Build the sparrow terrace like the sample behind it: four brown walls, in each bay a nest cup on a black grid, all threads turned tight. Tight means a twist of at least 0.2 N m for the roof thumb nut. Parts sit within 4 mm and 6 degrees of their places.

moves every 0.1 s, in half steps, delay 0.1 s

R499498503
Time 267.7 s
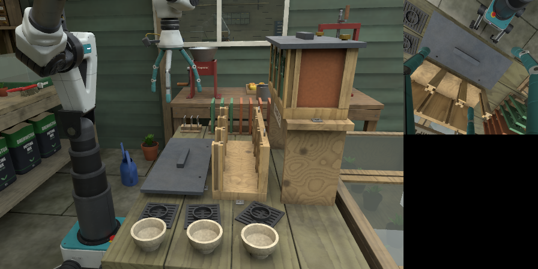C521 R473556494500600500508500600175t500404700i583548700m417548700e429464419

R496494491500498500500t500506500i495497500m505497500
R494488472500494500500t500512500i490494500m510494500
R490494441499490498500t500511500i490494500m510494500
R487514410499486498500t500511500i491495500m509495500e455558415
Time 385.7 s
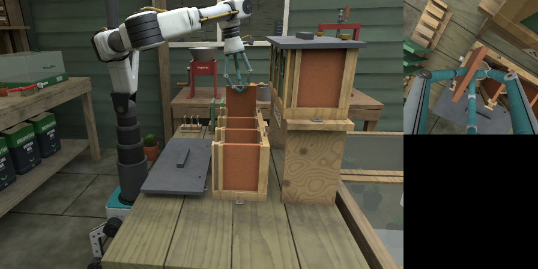C521 R535566531519598500490502400006t500486699i504506697m496506697e457505472

R497612503500500500500
R496590502
R496568502t500515494i487488493m513489493
R496540502t500505498i496496498m504496498
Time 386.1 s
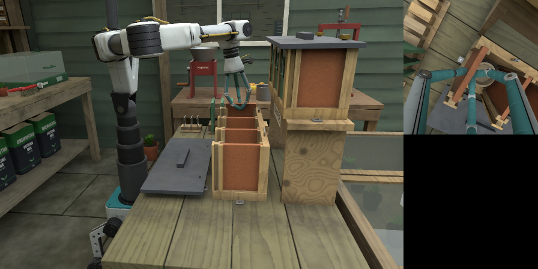C521 R535583531519598500490502401006t500486699i504506697m496506697e457511470

R497520503t500499500i501500500m499500500
Ri501501500m499501500
Rt500499500i501501500m499501500
Rt500498500i502501500m498501500
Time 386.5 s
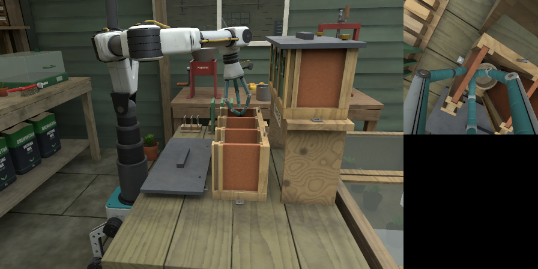C521 R535587531519598500490502401010t500484699i506507697m494507698e457513470

Rt500494500i507503500m493503500
Rt500493500i512504501m489504501
Rt500496501i510503502m490503502
R499492503i506502502
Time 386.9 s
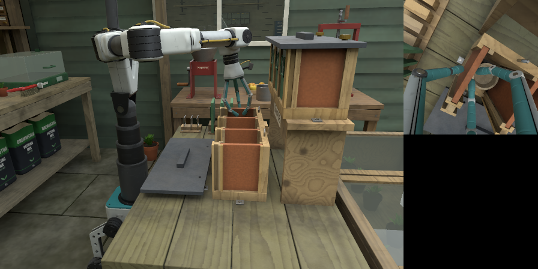C521 R535587531519598500490502401027t500477699i515510698m485510698e457514470

R499472503m497501501
R497448503500502500500i502500500
R497430512501512502500
R496426521503524503500
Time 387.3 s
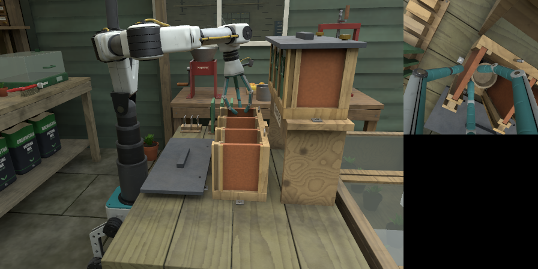C521 R535583531519598500490502401033t500477700i519511699m481512699e457513470

R497436538506536504500
R496452552507546506500
R494466561508550508500e536478533
R494474568508552508500
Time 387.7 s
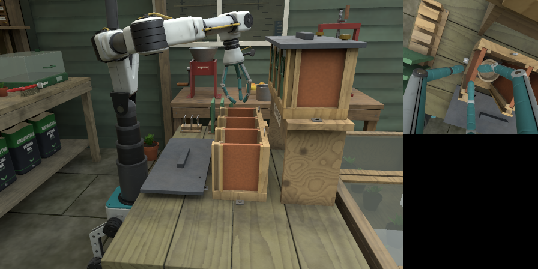C521 R535574537517599500471505404033t500477700i520511699m481512699e460509473

R493480570507552506500
R493484570507552506500
R493488570507552506500
R493490570507552506500
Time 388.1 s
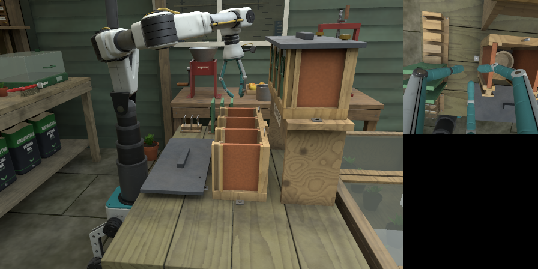C521 R534571547513599500445507417033t500477700i520511699m481512699e467505479

R494492572507554506500
R494494572507554506500
R494496572505554507500
R494498572504552505500
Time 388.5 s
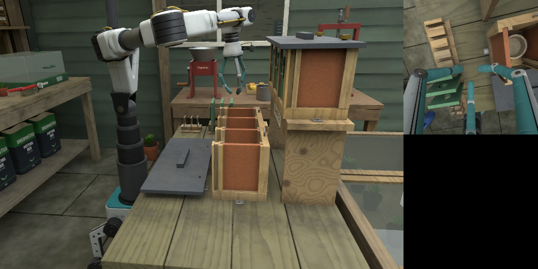C521 R533570558509600500423507436033t500477700i520511699m481512699e473504486

R494498572504552505500
R494500572502552506500e532490545
R493504570502552506500e530488546
R493506570502554506500e533492551
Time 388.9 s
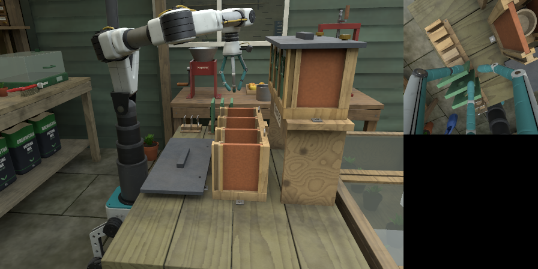C521 R532570569506600500408506460033t500477700i520511699m481512699e479503493

R493510570502554506500
R493512570502554506500
R493522566502552506500
R495530559502550506500
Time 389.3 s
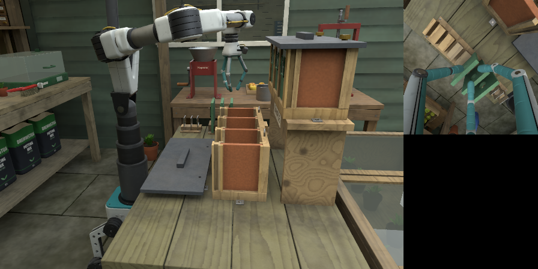C521 R531572579503600500401503488033t500477700i520511699m481512699e484502502

R497540543502540504500
R496546526502528504500
R497538512
hold
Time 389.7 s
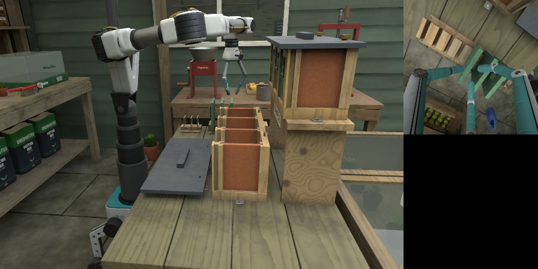C521 R530578586500600500400500509033t500477700i520511699m481512699e488504508

R497508503500502500500
hold
hold
hold
R499518503
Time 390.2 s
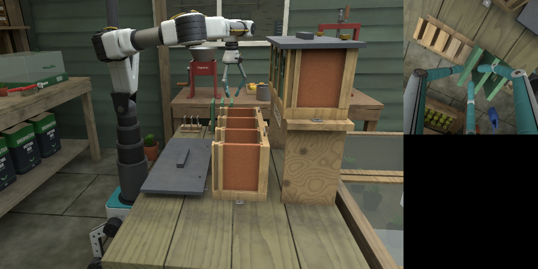C521 R530580586500600500401500511033t500477700i520511699m481512699e488506508

R498538505
R497556503
R499558503t500504500i498499500m502498500
R499544503t500509500i493496500m507495500
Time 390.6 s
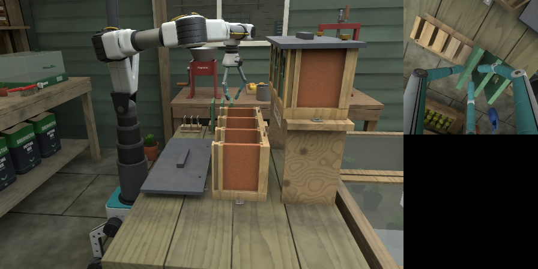C521 R530585586500600500401500511033t500477700i520511699m481512699e489508508

Rt500511500i490494500m510494500
R499510503t500506500i496498500m504498500
Rt500500499i496497500
Rt500507498i495496498m506495498
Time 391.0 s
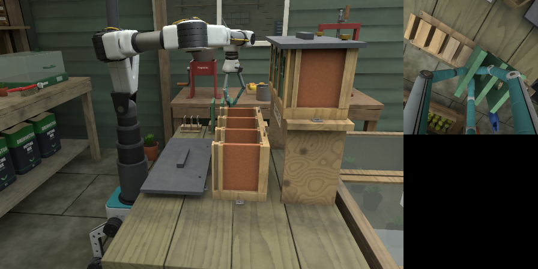C521 R531591586500600500401500511016t500486700i512508700m488508700e489511508

Rt500515495i486490494m516489494
Rt500522492i478486489m524485489
Rt500523491i480485489m520484489
R497494503t500523491i484485491m515485491
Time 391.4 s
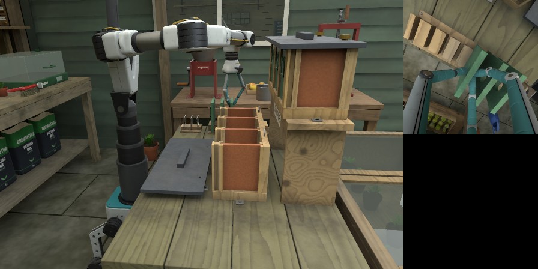C521 R531591586500600500401500511007t500487699i505507697m496507698e489511508

R497474503t500521491i485484491m514484491
R497446503t500521492i486484492m514483491
R498408501
R496378495i486483492m513483491
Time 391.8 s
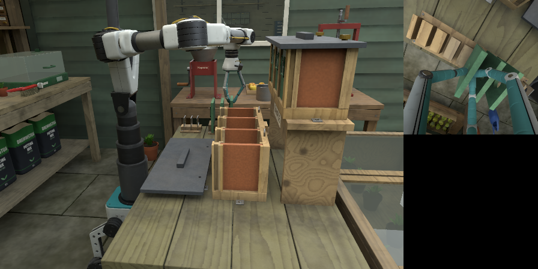C521 R531587586500600500401500511006t500487699i505506697m496506698e489510508

R491362480498500501500e479430487
R488360462i487482492m512482492
R482368438496500502500
R478378418496500502500
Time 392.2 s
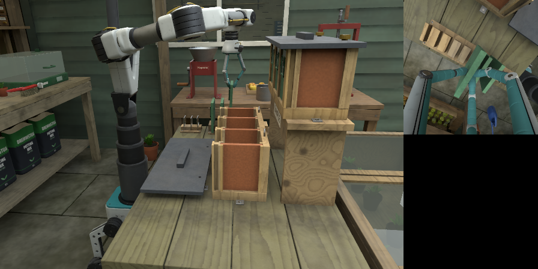C521 R530567583500600500401500511006t500487699i505506697m496506697e486500506

R473392403496500500500t500523491i488482492m511482492
R471404391496500500500
R468416381
R468424374496500502500i489482493m510482492
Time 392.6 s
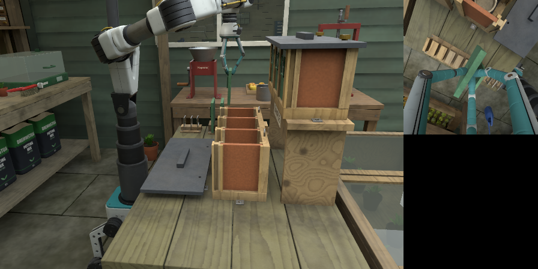C521 R526550567500600498401501511006t500486699i505505697m496505697e479493497

R466434371496500502500e426482423
R466442369e416474425
R464454365496500502500i491482493m509482493e412478427
R463464363496500502500
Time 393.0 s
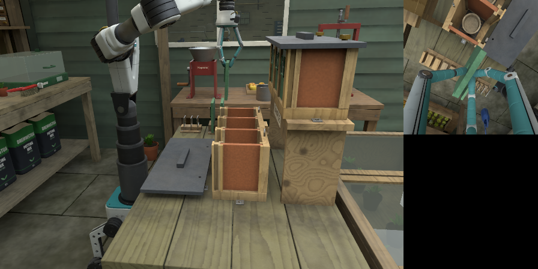C521 R521540546500600497401500511006t500486699i505505697m496505697e467490485

R466484364494500502500
R468502374
R476526408t500524490i492482493m508482493
R483538446
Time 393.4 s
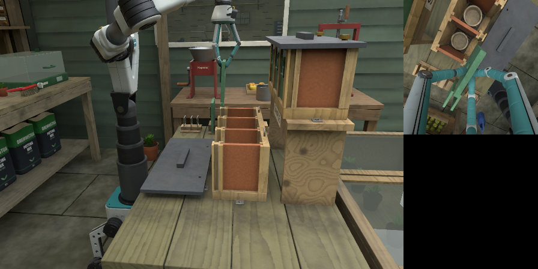C521 R516538525499600495401500511006t500486699i505505697m496505697e454490474

R492532477497500499500i493482494m507481494
R496518495
hold
hold
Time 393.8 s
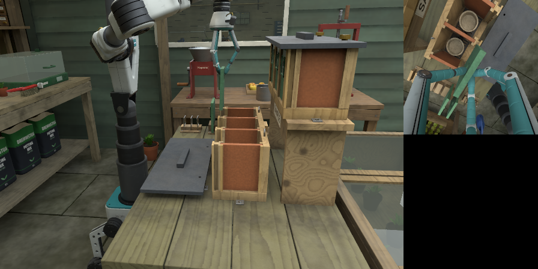C521 R515543520499600494401500511006t500485699i505504697m496504698e450494470

R499498503
hold
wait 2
R495506504499500498500t500526490m506482494
R493516505500502496500
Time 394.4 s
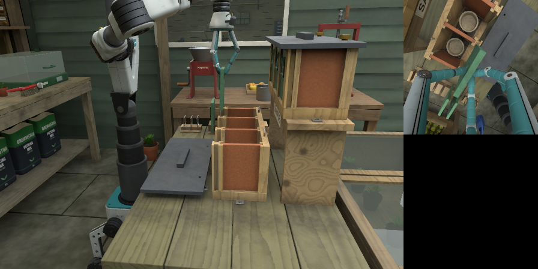C521 R515543520499600494401500511006t500485699i505504697m496504698e450494470

R493522505
R494520502
R497516503499500498500
R498512505
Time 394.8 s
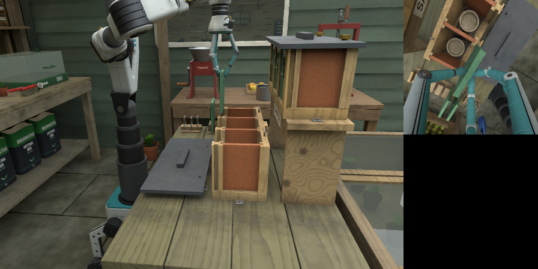C521 R515546520501600494401502512006t500485699i505504697m496504698e448495469

R498508505
R498504505504500498500
R497504503
R498504501506500499500
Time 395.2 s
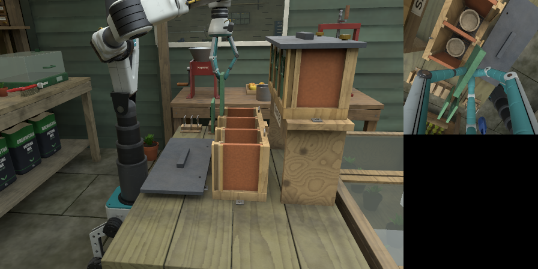C521 R515549520502600494401502512006t500485699i505504697m496504698e448496468

R497504499
R497504499504500500500
hold
R498500501502500499500
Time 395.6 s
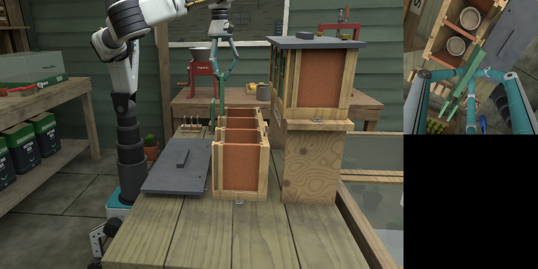C521 R515550520502600497401502512006t500485699i505504697m496504698e447498467

hold
hold
hold
R497516499504500498500
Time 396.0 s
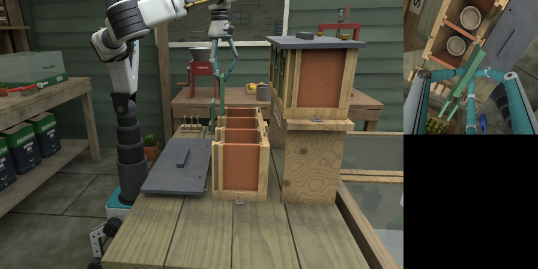C521 R515550520502600498401502512006t500485699i505504697m496504698e447498467

R496538495506500498500
R495566493e477530482
R495586493504500498500e477532482
R497604499t501527489m505482494
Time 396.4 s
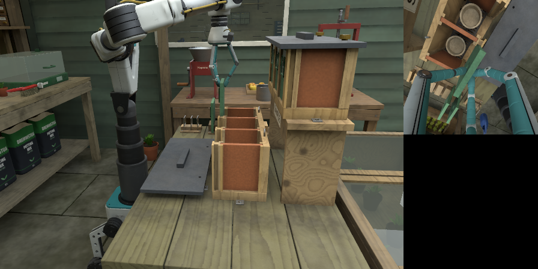C521 R515557519503600500401503512006t500485699i505504697m496504698e445501465

R498614501
R496616502
R496610502
R496590502
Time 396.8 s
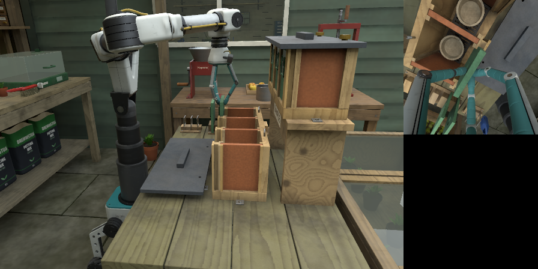C521 R515574519503600500401503512006t500485699i505504697m495504698e443506464

R497566503t500520492i493490496m504487496
R499540503500500500500t500507498i498496499m501495499
R499520503t500499500i501500500m499500500
Rt500499500m499500500
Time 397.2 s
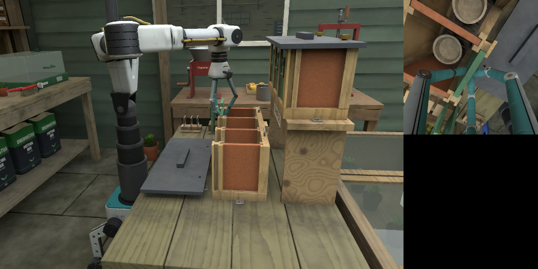C521 R515585519503600501401502512007t500484699i505505698m495505698e443511463

Rt500499500i502500500m498501500
Rt500498500i503501500m498501500
Rt500495499i508504500m493503500
Rt500493500i512505501m489505501
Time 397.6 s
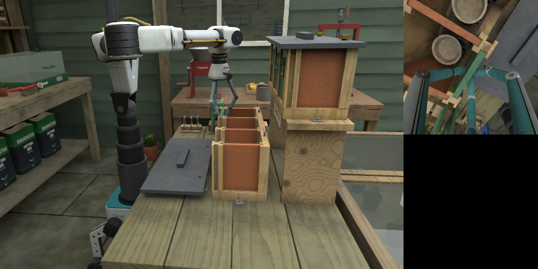C521 R515586519503600501401502512013t500481699i508506698m492506698e443511463

Rt500496500m490504501
R497494503t500500501i505502502
R497476503i502501501
R498452505m498501500
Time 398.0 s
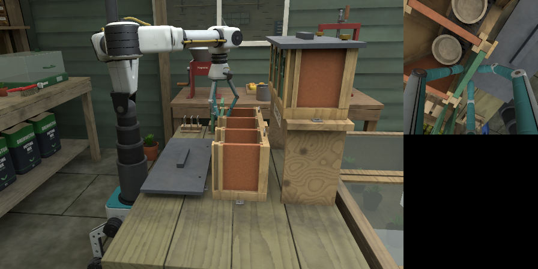C521 R515586519503600501401502512032t500477700i519511699m482511699e443511463

R499426522e508474508
R501410543m499500501e522464517
R503418579e546460530
R507434608e567462545
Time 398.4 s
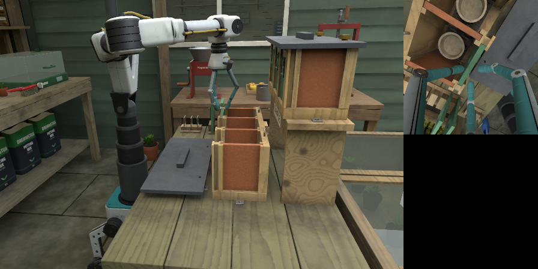C521 R515575522503600501401503512033t500477700i520511699m480512700e445508464

R508456629499500503500e580464555
R508470640
R507482643
R507490643
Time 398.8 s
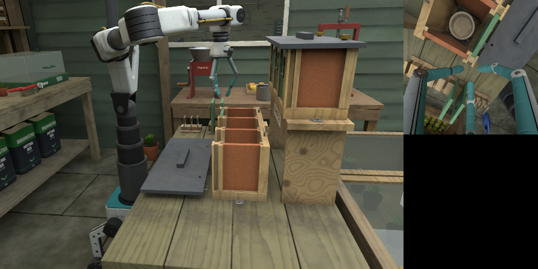C521 R516568541502600500401502512033t500477700i520511699m480511700e457501472

R507498643501498502500
R507502643e584486590
R508510645e580486594
R507518643500500500500
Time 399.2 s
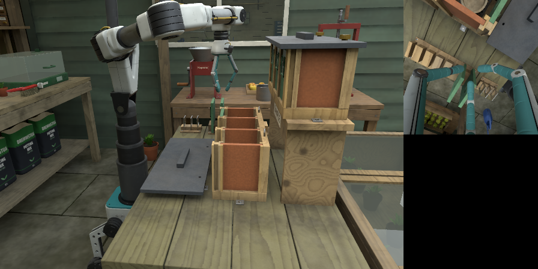C521 R518568563501600500401501511033t500477700i520511699m480511700e471498485

R507534632500500500500
R505548618
R503558584
R501556548
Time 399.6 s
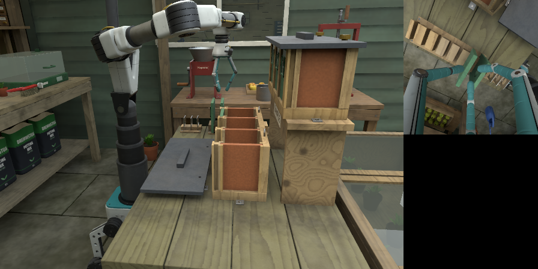C521 R519574584500600499401500511033t500477700i520511699m480511700e483497501

R498540520
R498522505
hold
R499502503500500500500
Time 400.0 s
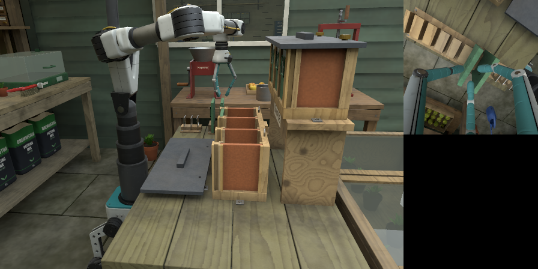C521 R519580587500600500401500511033t500477700i520511699m480511700e486501505

hold
hold
R497518503
R495540504
R495556504
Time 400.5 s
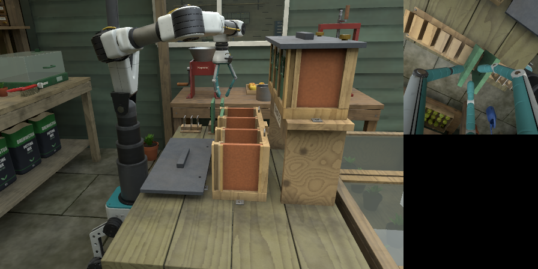C521 R519581587500600500401500511033t500477700i520511699m480511700e486501505

R497558503t500504500i498499500m503498500
R499542503t500509500i493496500m508496500
R496526502t500511500i490494500m510494500
Rt500506500i496498500m505497500
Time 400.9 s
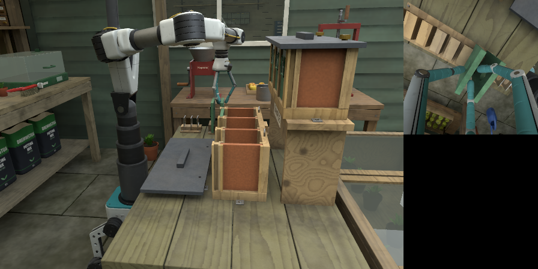C521 R519590588500600500401500511025t500482700i517510699m484509700e487506506

Rt500501499i496497500m500499499
Rt500509497i492494497m509493496
R499500503t500517494i483489493m519488492
Rt500524490i478485488m525484488
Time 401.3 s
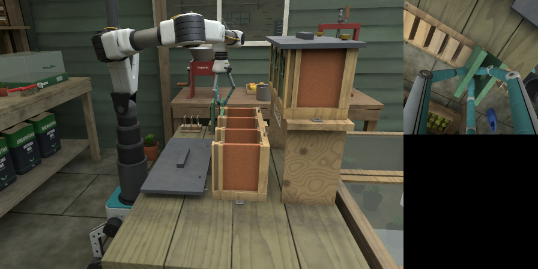C521 R519591588500600500401500511014t500486700i510507699m489507699e487506506

Ri484485491m517484491
R499494503t500521492i486484492m514484492
R499474503t500521492m514482491
R499448503i487483491
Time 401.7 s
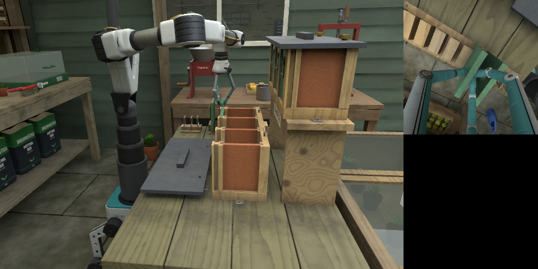C521 R519591588500600500401500511006t500488699i505507697m496507698e487506506

R498410501i487482492m513481492e488458492
R496382495e482440494
R495366478498500501500
R493364459i488482492m511481492
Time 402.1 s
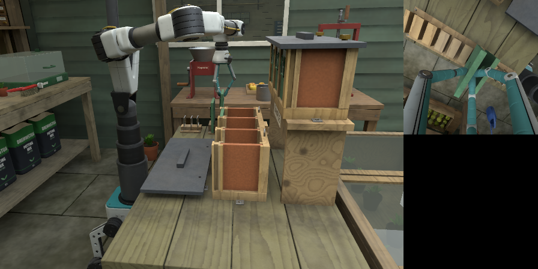C521 R519578587500600500401500511006t500487699i505506697m496506698e486501505

R493370433
R490382415498500501500
R489394398t500523491i490482492m510481492
R487406388496500502500
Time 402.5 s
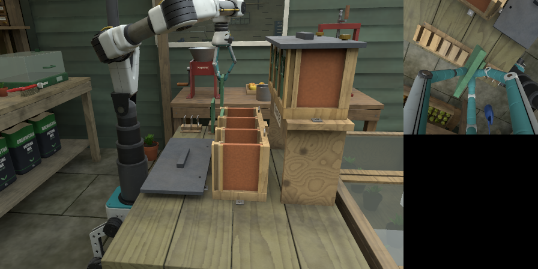C521 R518558577500600499401500511006t500486699i505505697m496505698e480492499

R487416379
R486422376496500500500t500524491i491483493m509481493e430486428
R486430371496500500500e426488429
R485436369i492482493m508481493
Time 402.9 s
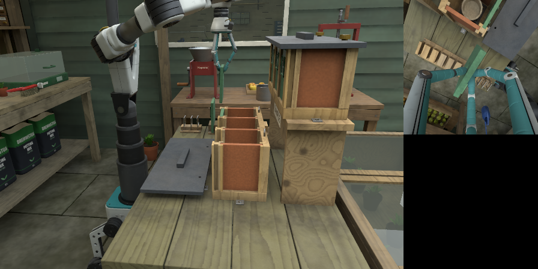C521 R517545557500600498401500511006t500485699i505504697m496504697e470489488

R486444367
R487450364496500502500t500525491m507481494e422498440
R487454362e420494445
R486458360496500500500i493482494m506481494e421498449
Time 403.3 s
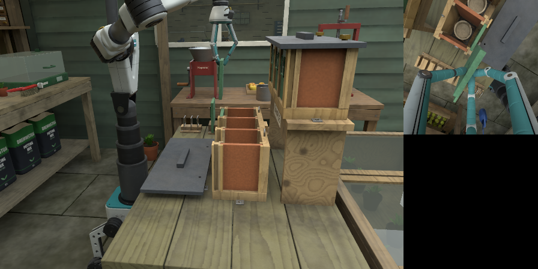C521 R515537536500600497401500511006t500485699i505504697m496504698e458489477

R486466360496500500500e420500451
R485474358e422504455
R485486358e428512459
R485498358496500500500e433524459
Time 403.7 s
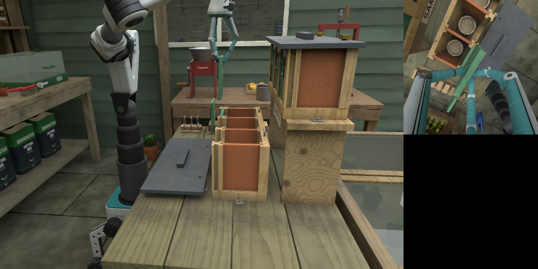C521 R513532513500600496401500511006t500485699i505504697m496504698e445488470

R485524369e442538462
R489548387e447546464
R491560423e460542472
R494560457
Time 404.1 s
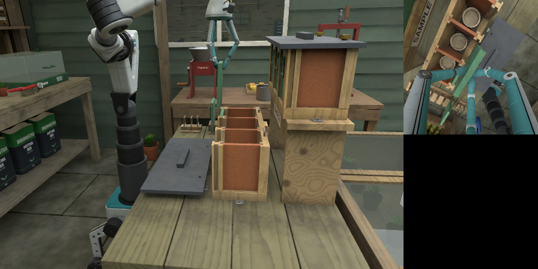C521 R512536493500600495401500511006t500485699i505504697m496504698e436492464

R496540485
R497522499
R497506503497500499500
hold
